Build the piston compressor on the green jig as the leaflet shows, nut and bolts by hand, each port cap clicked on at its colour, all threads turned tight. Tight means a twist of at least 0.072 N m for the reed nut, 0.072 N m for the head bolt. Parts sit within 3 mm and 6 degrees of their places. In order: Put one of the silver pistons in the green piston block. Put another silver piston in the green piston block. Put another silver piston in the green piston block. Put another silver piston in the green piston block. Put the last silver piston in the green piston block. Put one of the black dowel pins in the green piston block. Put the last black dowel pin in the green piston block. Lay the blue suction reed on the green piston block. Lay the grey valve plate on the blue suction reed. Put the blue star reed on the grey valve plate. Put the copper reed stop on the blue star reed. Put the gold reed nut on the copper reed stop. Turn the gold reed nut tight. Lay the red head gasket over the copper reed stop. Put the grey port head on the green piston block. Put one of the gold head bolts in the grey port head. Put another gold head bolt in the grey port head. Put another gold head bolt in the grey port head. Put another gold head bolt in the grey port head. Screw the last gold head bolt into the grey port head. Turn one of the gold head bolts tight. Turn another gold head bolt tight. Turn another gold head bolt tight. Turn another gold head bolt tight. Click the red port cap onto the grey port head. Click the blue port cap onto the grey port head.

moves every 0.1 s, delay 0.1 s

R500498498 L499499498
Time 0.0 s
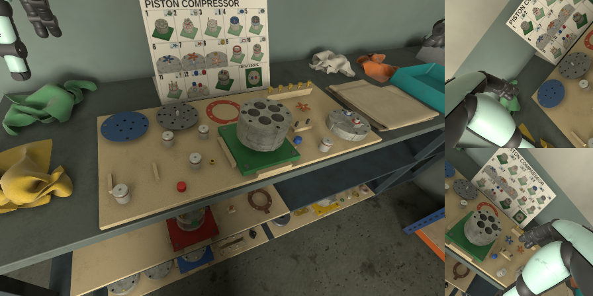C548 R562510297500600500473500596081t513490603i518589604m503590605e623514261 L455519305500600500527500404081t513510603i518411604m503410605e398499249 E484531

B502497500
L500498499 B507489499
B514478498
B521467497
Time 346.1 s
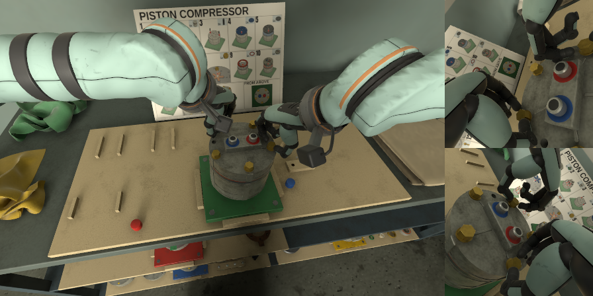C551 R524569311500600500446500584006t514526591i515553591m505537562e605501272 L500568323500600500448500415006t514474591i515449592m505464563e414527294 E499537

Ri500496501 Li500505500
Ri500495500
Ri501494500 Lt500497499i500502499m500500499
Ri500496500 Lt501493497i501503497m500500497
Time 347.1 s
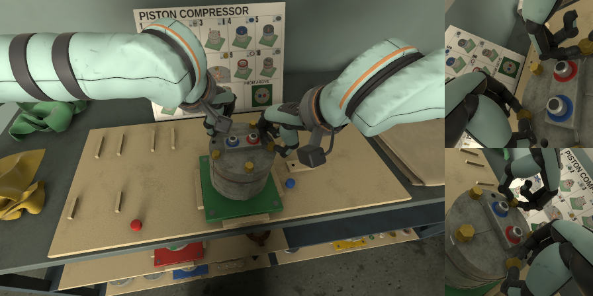C552 R524569311500600500446500584004t515526590i515548592m505537560e605501272 L500569323500600500448500415004t515474590i515452591m505463558e414527294 E499537

Rt500501500i501495498m500500497
Lm500500498
Rt500502499m500500497
hold
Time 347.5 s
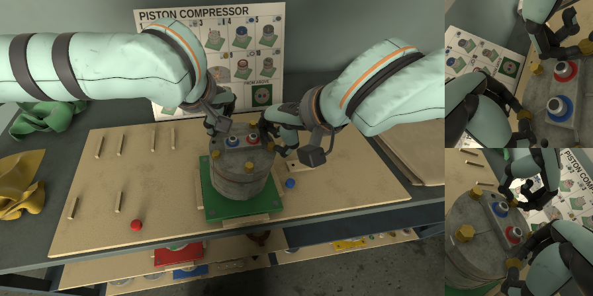C552 R524569311500600500446500584005t515526590i515548593m505537556e605501272 L500569323500600500448500415004t514474590i515453592m505463555e414527294 E499537

R500498499500504500500 L500499499500503500500t501493497m500499498
R500499498500524500500 L501499499500523500500e492521500
R500499498500544499500 L501499499499544500500
R500499498500552499500i501494497e446465510 L500499499499552500500
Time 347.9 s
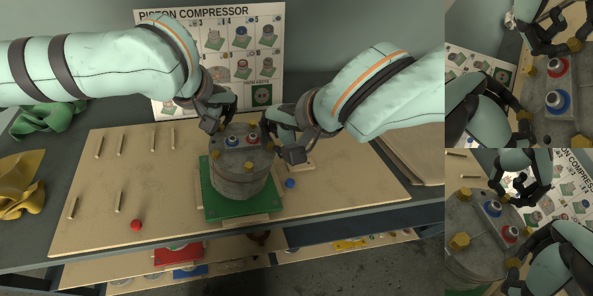C552 R524569311500600499478501598004t514526590i515548593m505537555e597496274 L500568323499600499422499438004t515474590i515453592m505462553e410534294 E499537

R500498497501554499500t500503498i501493496 L501499499500554499500
R499498497501553499500t501504498m500500499 L501499499500553499500
R499498498501548499500i501494497 L501499499500548499500t500495498i501505497
R499498498501531499500t500501500i500498499 L501499499500531499500t500498499i500502499
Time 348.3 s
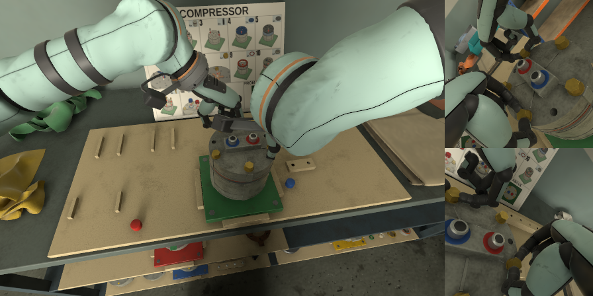C552 R524569311499600500546501589004t514526590i515548593m505537554e577484275 L501569323499600500400499503004t515474590i515452592m505462553e413541296 E499537

R499498499500510499500t500499500i500501500m500500501 L500499499500509499500t500501500i500499500
R499498500500481500500t500498500i500501500m500500501 L499499499500481501500t500502500i500499500
R499499500500457500500t500497500i500502500 L498499500500457501500t500502500i500498500
R501499500500448500500t500497500i500503499 L499499500500447500500t500503500i500498500e481482492
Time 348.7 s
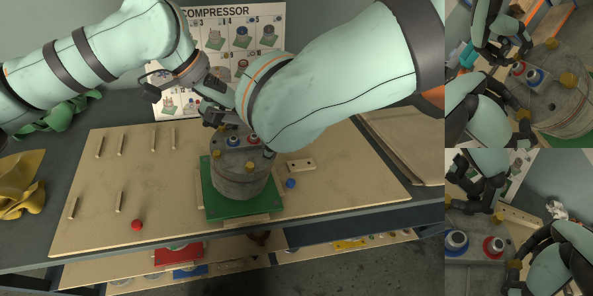C552 R524569311500600500533500595007t514524590i515550593m505537555e578485276 L501569323499600500401499488007t515476590i515450592m505462553e413540295 E499537

R501499500500446500500t501503500i501498498m500500508 L499499499500446500500t500497500i500501500m500501510
R500499500500447501500t501505500i500498499 L499499499501447500500t500495500i499500500
R500498500500452501500i500499499m500500506 L499497498501452499500
R500498500501469501500t500500499i500499499 L499497498501469499500t500499499i500502499
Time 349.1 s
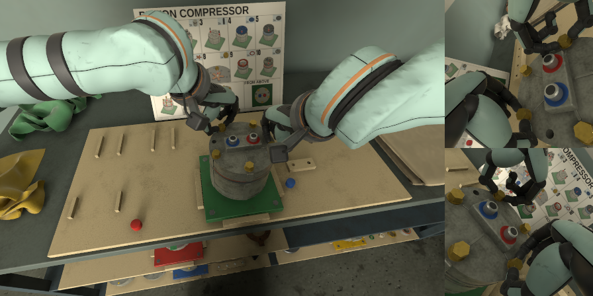C552 R523569311501600499457501590005t515526591i515550592m506537562e602499273 L500569323500600500438500421005t514475591i515450592m506464562e412528294 E499537

R500498501501490501500t500502498i501496498m500500499 L500498499501491500500t501497498i501504498m500500499
R500499500500519500500t500505497i501494497m500500497 L501499499500520501500t500495497i501506497m500500497
R499500498499543500500 L500499499499543501500t501496498i501504498e490531500
R499499498500553500500t501506498i501494497m500500497e447466511 L499499500499552500500i500502499m500500497
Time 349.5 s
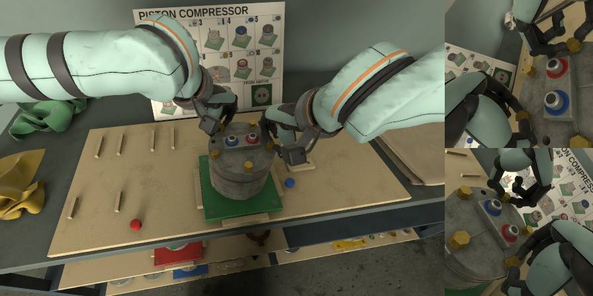C552 R524569311500600500468500595003t514526589i516548591m506537560e601500274 L500569323499600500429499430004t514474590i515452591m506464560e411528294 E499537

R499498498500554500500i501494498m500500497 L500499500500554499500i500503499m500500497
R499498498501553499500 L501499499500553499500t500496498
R499498498501549499500t501504498i501495498 L501499499500549499500
R499498498501531499500t500501499i500498499m500500501 L501498499499532499500t500499500i500501500m500500501
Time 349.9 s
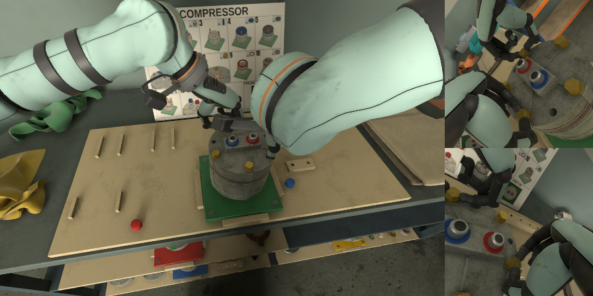C551 R524569311499600500546501589003t514526590i515548591m506537557e578485276 L501569323499600500400499502004t516474590i515452591m506463557e413541296 E499537

R499498499500510499500t500499500i500500499 L500498499499510500500t500501500i500500499
R499499500500482499500t500498500i500501499 L500499499500481500500t500502500i500499499
R499499501500457500500t500497500i500502499 L499499500501457500500t500503500i500498499
R500499500500447500500t500497500i500503500 L499498499500447500500i500498500
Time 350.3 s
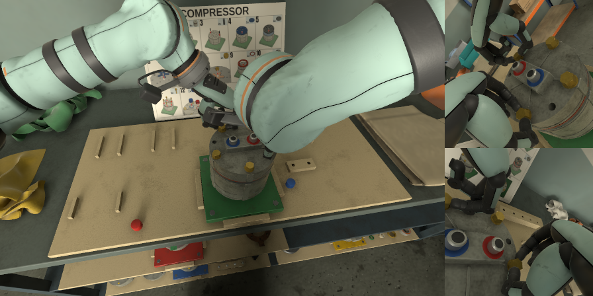C552 R524569311500600500542500591005t514525590i515549591m506537558e572483275 L501569323499600500400499498006t516475590i515450591m506463558e415542296 E499537

R501498500500446500500t501502501i500501501m500500504 L499498498500445500500t499497501i500499501m500500504
R501499500500448501500t501504501i500501501 L499498498500447500500i500499501e502473498
R501499500500452501500t501501501 L499498499501453499500t499495500
R500498500501469501500t500501499i500498499 L499498499501469500500t500500499i500501500
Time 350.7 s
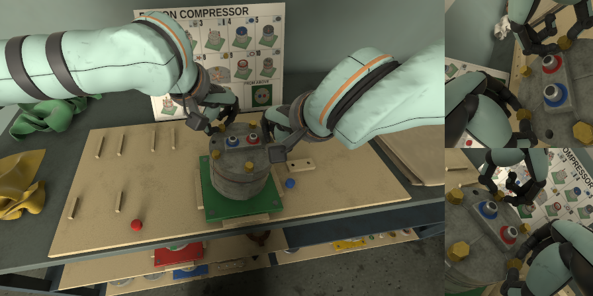C551 R523569311501600499464501593006t514525591i515551592m506537561e598497275 L500569323500600499432499427006t515475591i515448592m506464562e410530294 E499537

R500498500501491501500t500503498i500495498m500500498 L500498500501491500500t500498498i500503499m500500499
R499499499499519501500t501507497i501492497m500500497 L500499499500520500500t501495497i501506497m500500497
R499500498499543501500e464475510 L500500499499543500500t501493497i501506497
R499499498500553500500m500500497 L499499500500552500500t501493497i501505498m500500497
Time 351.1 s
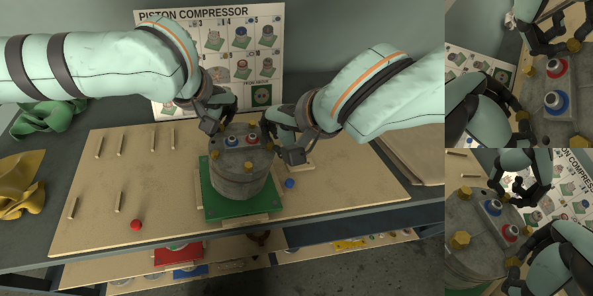C551 R524569311500600499468501595003t514527590i515549591m506537560e602501274 L500569323499600499429499430004t515474590i516451590m506463560e411528294 E499537

R499498498500554499500t501506498 L500498500500554500500m500500497
R499498498500553499500m500500497 L501498500500553499500t500493498i501505498
R499498498501549499500t501504498i501496498 L501499499500549499500t500495498i501504498
R499498499501532499500t500501499i500498499m500500501 L501499499499532499500t500498499i500501499m500500501
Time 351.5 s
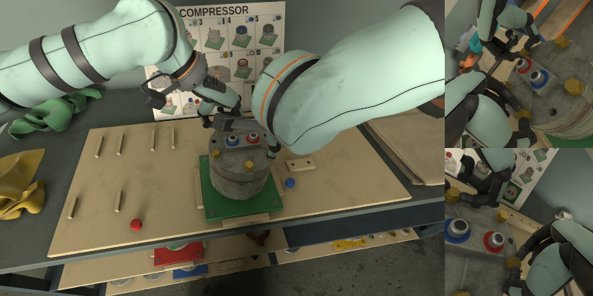C552 R524569311499600499546501589003t514527590i515549591m506537556e578485276 L501568323499600500400499502003t515473590i516451591m506463557e412539295 E499537

R499498500500510499500t500499500i500501500 L501498499499510499500t500501500i500499500
R499499500500481499500t501499500 L500498500500481500500t500502500
R500499500500457500500t501497501i500502500 L499499500501457501500t500503501i500498500
R501499500500448500500t500497500i499502500 L499499499501448500500t500502500e482480491
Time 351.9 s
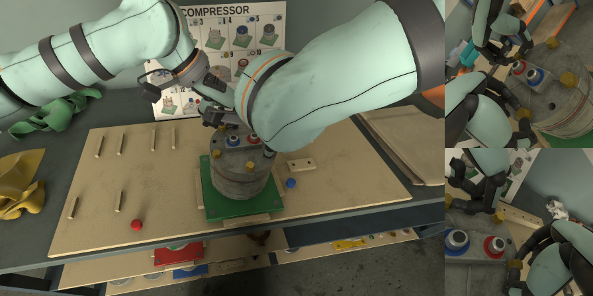C552 R524569311500600499542500591005t514526590i515550591m506537558e573483276 L501569323499600500400499498005t515474590i516449591m506463558e415540296 E499537

R501499500500446501500t501501500i500499500m499500505 L500498498500446499500t499497500i499499500m500500504
R500499500500447501500t501505499i501496499m500500503 L499498498500448499500t499495500i499499501
R500498500501452501500t501508498i501493497m500500499 L499498499501453500500t499500500
R500498501501469501500t501508497i501494497 L500498499501469500500t500498498i500502499
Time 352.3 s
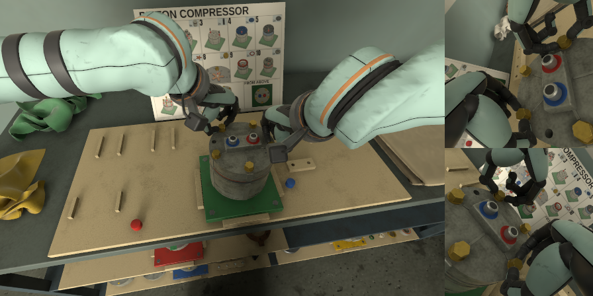C552 R523569311501600499464501593005t515526590i516549591m505537561e598498275 L500569323500600499432500427006t514474591i515448592m506464561e410529293 E499537

R501498501500491501500 L500498500500490500500t501496498i501505498m500500498
R500499499499519501500i501495497m500500497 L499499499499519500500t501493497i501507497m500500497
R500499499499543500500e464474510 L500499499500543500500i501505498
R499499499500553500500i501494497m500500497 L500499500500553500500t501493497i501505498m500500497
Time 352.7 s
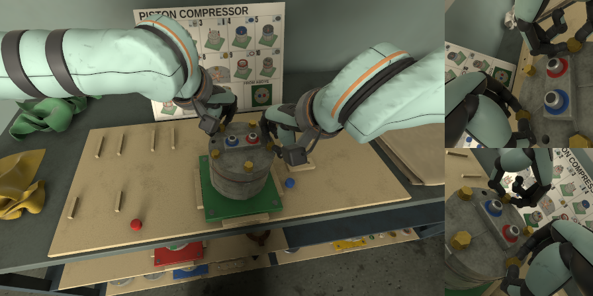C552 R524569311500600499468501595003t516527590i515549591m506537557e602501274 L500569323500600499429499429004t514473590i515451590m506463559e411526293 E499537

R499499498501555500500 L501499500500555500500
R500498498500553499500m500500498 L502499500500553499500m500500497
R500498498500548499500t500505498i501496498 L502499499500548499500t500495498i500504498
R500498499501532499500t500502499i500498499m500500501 L501498499500532499500t500498499i500501499m500500501
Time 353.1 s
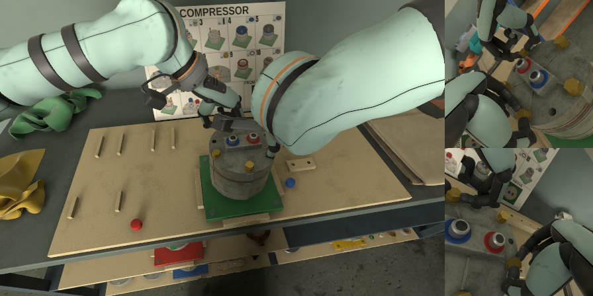C552 R524569311499600499545501589003t515527590i515549591m506537554e579486277 L501569323499600500400499501003t515473590i516451591m506463556e413537295 E499537

R500498499500511499500t500499500i500501500m500500501 L501498499500511499500t500501500i500499500
R500499500500482499500t501499500 L500499500500482500500t500502500i500499500
R500499500500457500500t501498500i500502500 L499499500500457501500t499502500i500498500
R500499500500448501500t500497500i500503500 L500498499500447500500e483479491
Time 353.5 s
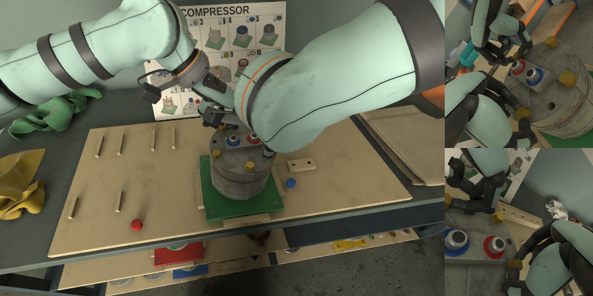C552 R524569311501600500542500591005t515525590i515550591m506537555e573484276 L501569323499600500400499498005t515474590i515449591m506463558e415539296 E499537

R501499500500446501500t500501500i500500501m500500507 L500498499500446499500t500497500i500499501m499500505
R501499500500447500500t500504499i500496499 L499498499501448499500t500495500
R500498500501452501500t500508498i501493498m500500502 L499498498501453500500t501499500
R500498500501469501500t500508498i501494497m500500497 L500498498501469500500t501497499i500503499m500500499
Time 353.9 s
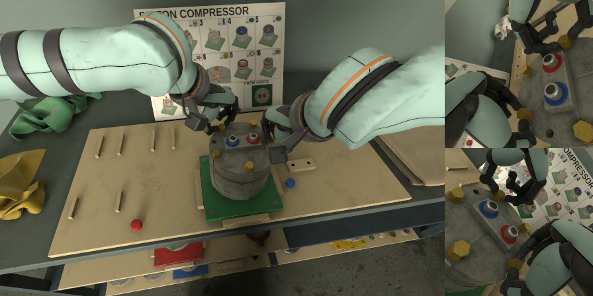C552 R524569311501600500464501593005t515526590i515549591m506536561e599499276 L500569323500600500432500427006t514474591i515448592m505464562e410527293 E499537

R501498501500487501500m500500497 L501498500501487500500t501495497i500506497m500500497
R500499500499496501500i501494497m500500497 L499498500500496500500t501494497i501506497
R499499500t500507497m500500497 Lt501493497i501505498m500500497
L500499500t501493497m500500497
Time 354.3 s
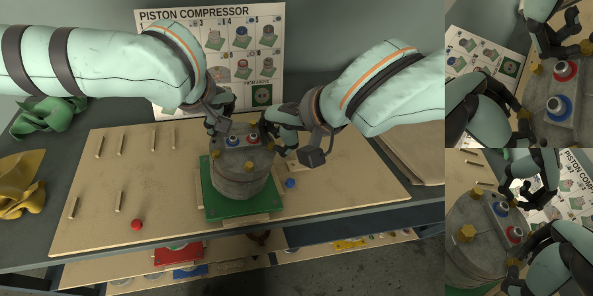C551 R524569312500600500446500584003t515527591i515548591m506537557e606504273 L500569323501600500448500414003t515473590i516451590m505464559e414522293 E499537

Rm500500498
R500499500500504500500 L500499499500504500500m500500497
R500499499500523500500m500501498e482486506 L501499499499524501500
R501500499500544500500 L502499500499544501500m500500498
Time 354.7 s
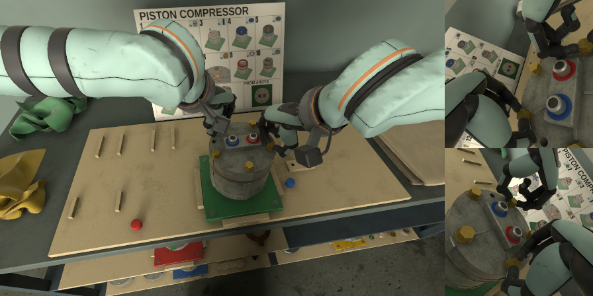C551 R524569312500600500452500588003t515527590i515548591m506537554e605504274 L500569323500600500442500419003t515473590i516451591m505464556e413522293 E499537

R500499498500553500500 L501499500500553500500m500499498
R500499498500555499500 L501499500500555499500
R500499498500553499500 L502499499500553499500
R500499498500548499500t501505498i501496498 L502499499500548499500t500495498
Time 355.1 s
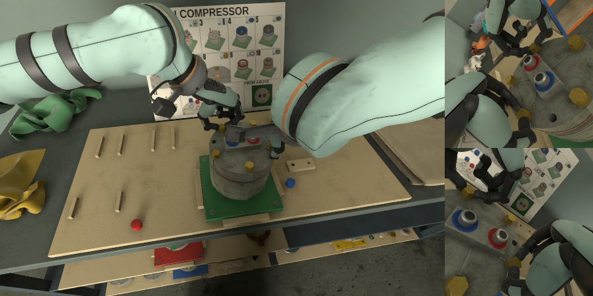C552 R524569311500600499528501596004t515527590i515548591m506538553e586490277 L501569323499600500401499483003t515473590i515451591m505463554e411534294 E499537

R500499499501532499500t500502499i500499499 L502499499499532499500t500499499i500502499
R500498499501510499500t500499500i500501500 L501498499500510499500t500501500i500499500
R500499500500481500500t500499500 L500499499500481500500t500502500
R500499500499457500500t501498500i500502500 L500499500500457501500t500502500i500498500
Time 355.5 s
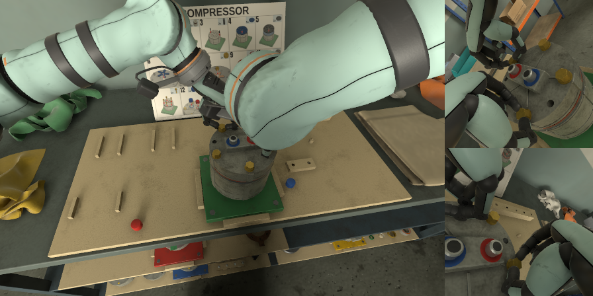C552 R524569311500600500557500582005t514526590i515549591m506538553e570483276 L501569323500600500401500515005t515473590i515450591m505463553e416539297 E499537

R501499500500448500500t500497500i499503500 L500498499500448501500t500503500i500498500
R501499500500446501500t500502500i500499500m499499509 L499498498500446500500t499497500i499499501m500501509e492473493
R500499500500447501500t500506499i501496499m500499508 L499498498501447499500t499495500
R500498500501452501500t500509497i501493497m500500504 L499498499501453499500t500496500
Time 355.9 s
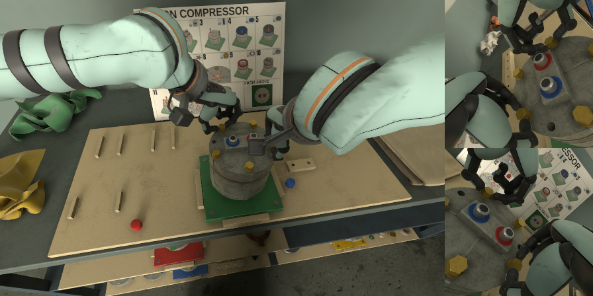C552 R524569311501600499482501598006t515525591i515551591m505536557e594495277 L500569323499600499420499441006t515474590i515448591m505464558e410529293 E499537

R500498500501469501500t501508497i501494497m500500498 L499498500501469500500t500499499i500502499
R500499501500490501500 L500498500500490500500t501497498i501505498m500499498
R500499500499519500500m500500497e486489505 L501499499499519500500t501494497i501506497m500500497
R500499499499543500500 L501499499500543501500t501494497
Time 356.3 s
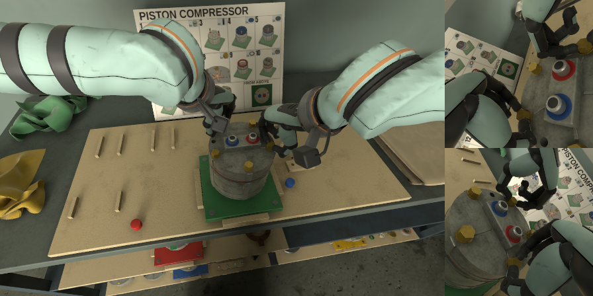C551 R524569312500600500453500588003t516527590i515549591m505536558e605504274 L500569323500600500442500419004t514474590i515450591m505463561e413521293 E499537

R499499499500552500500t499506497m500500497 L500499500500553500500t501493497i501505498m500500497
R499499498501554500500 L501499500500555499500
R500498498501553499500 L501499500500553499500m500500497
R500498498500548499500t501505498i501496498 L501499499500548499500t500495498i500504498
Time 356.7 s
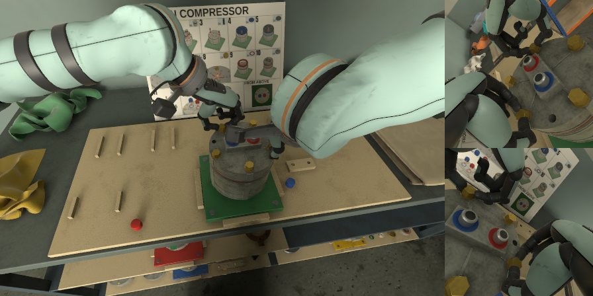C552 R524569311499600500528500596003t514527590i515549591m505536554e586491278 L501569323499600500401499483003t515473590i516451591m505463557e410533294 E499537

R500498499500531499500t500502499i500498499 L502498499500532499500t500499499i500501499m500500501
R500498499500510499500t500499500i500501500m500500501 L501499499499510500500t500501500i500500499
R500499500500482500500 L501499500500481500500t500502500i500499500
R500499500500457500500t501498500i500502500 L500498500500458500500t500503500i500498500
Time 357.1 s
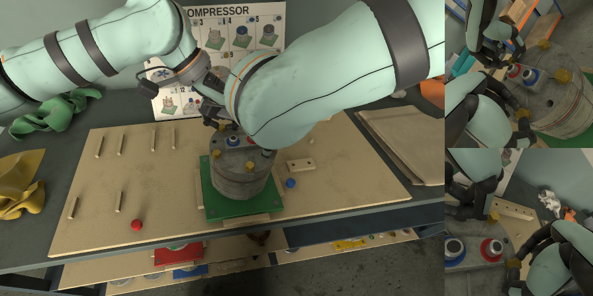C552 R524569311500600500551500586005t514526590i515549591m505536555e574485277 L501569323500600500400500507005t515474590i515450590m505464558e414537296 E499537

R500499500500447500500t500497500i499503500 L499498499500448500500
R501499500500446501500t500501500i500498501m500500507 L499498498500446500500t500497501i500499501m500500505
R501499500500447501500t500500501i500496501 L499498498501447500500i500499501
R500498500500452501500t500501500e542529488 L500498499501452500500t500496500e514475500
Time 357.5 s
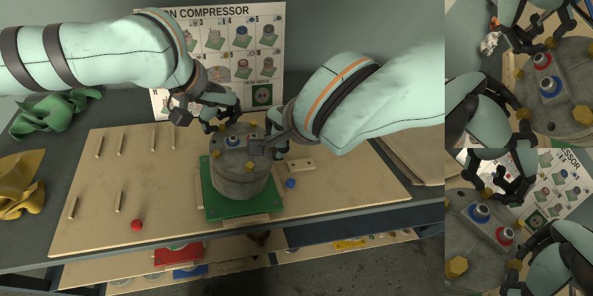C552 R524569311501600500473501596006t514524591i515549592m505536560e599500276 L500569323499600500426499433006t515474591i515448591m505464561e410523292 E499537

R500498500501469501500i501495500 L500498499501470499500t500499499i500501500m500500501
R500499500501490501500t500503499i500498498 L500498500501491500500t500497497i500504498m500500498
R499500499499519500500t501506498i501496497m500500498 L500499499500519501500t501494496i501506497m500500497
R500499498499543500500t501508497i501494496m500500497 L501499499499543500500t501493496
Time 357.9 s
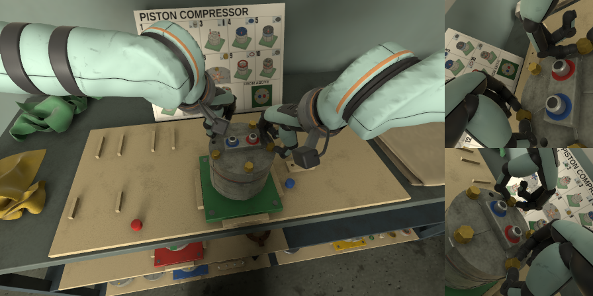C551 R524569312500600500453500588004t514525590i515548592m505536562e605504274 L500569324500600500442500419005t514475591i515450590m505464561e413520293 E499537

R499499497500553500500 L500499500499553500500t501493497i501504498m500500497
R499498497501554500500i501493496m500500497e439464508 L500498500500554499500i500504499
R500498498501553499500 L501498500500553499500m500500497
R499498498500548499500t501505498i501495497 L502498499499549499500t500495498i500503499
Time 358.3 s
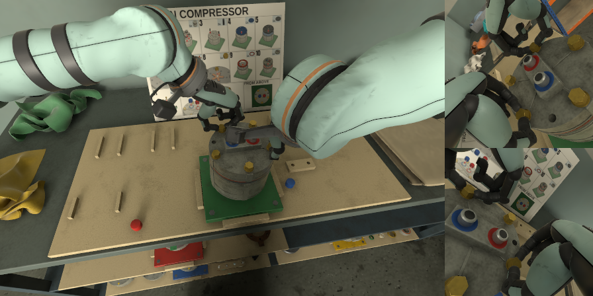C552 R524569311499600500538501593003t514526590i515548591m505536558e579488278 L501569323499600500400499493003t515473590i515451590m505464557e412534295 E499537

R499498498500531499500t500502499i500498499m500500501 L502498499499532499500t500499499i501501499m500500501
R499498499501510499500t500499500i500501500 L501498499500510499500t500501500i501500499
R499498500500482500500i500501500 L500498499500482500500t499502500i500499500
R499498500500457500500t501498500i500502500 L499499499500458500500t500502500i500498499
